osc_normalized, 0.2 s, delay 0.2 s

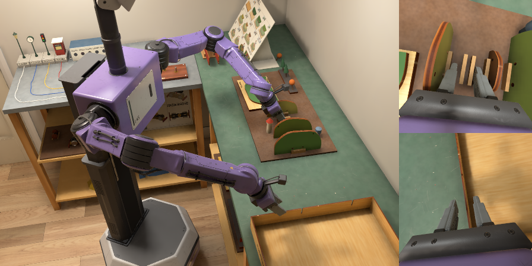R 698 -152 942, 49 30 -82, 52 -86 0, 34. L 585 379 877, 44 26 -86, 51 -86 1, 36. Base. Camera 832 -1014 2053, -32 67 -67, 92 38 -6

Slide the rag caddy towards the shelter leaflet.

[0.036, 0.019, -0.057, 0.000, 0.000, 0.000, 0.27, 0.000, 0.000, 0.000, 0.000, 0.000, 0.000, 0.23, 0.000, 0.000, 0.000]
